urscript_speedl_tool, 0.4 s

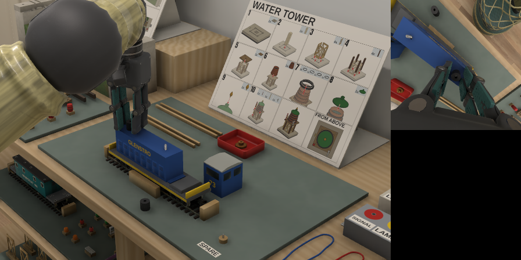R -140 609 1214, 0 100 0, -91 0 41, 28. Camera 734, 0 46 89, 100 1 0

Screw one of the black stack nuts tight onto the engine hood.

speedl(in_tool([-0.001, 0.001, 0.000, 0.01, 0.01, -2.01]), a=5)
rq_move(191)
